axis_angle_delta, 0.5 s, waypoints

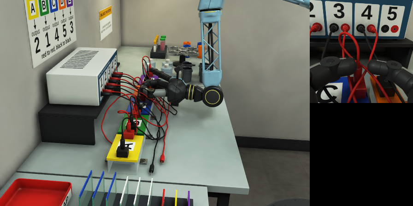R 772 183 113, 97 24 4, 24 -97 0, 14, tips 0 -19 158, 30 125 157, 0 19 160, -30 122 160. Base. Camera 214 1235 550, 39 -83 -39, -90 -44 2

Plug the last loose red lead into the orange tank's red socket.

position: -0.6 -0.1 0.0; rotation: -0.85 0.43 0.29 0.2; gripper: 1.6; thumb: 0.0 -0.3 -0.1; index: 0.0 0.0 0.0; middle: 0.0 -0.1 0.0; ring: 0.0 0.4 -0.3
base: 0.0 0.0 0.0
